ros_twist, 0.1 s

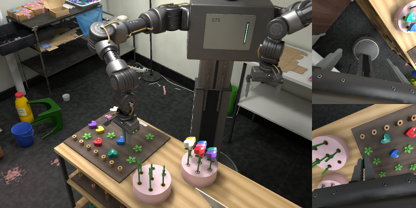R 528 -415 174, 0 0 -100, -66 -75 0, 6. L 365 130 320, 0 0 -100, 0 -100 0, 110. Camera 1430 -232 1043, -80 -6 -60, -7 100 0

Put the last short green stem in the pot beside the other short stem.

right_twist: {linear: {x: 0.111, y: 0.231, z: -0.008}, angular: {x: -0.02, y: -0.01, z: -0.13}}
right_gripper: {position: 0.006}
left_twist: {linear: {x: 0.000, y: 0.000, z: 0.000}, angular: {x: 0.00, y: 0.00, z: 0.00}}
left_gripper: {position: 0.110}
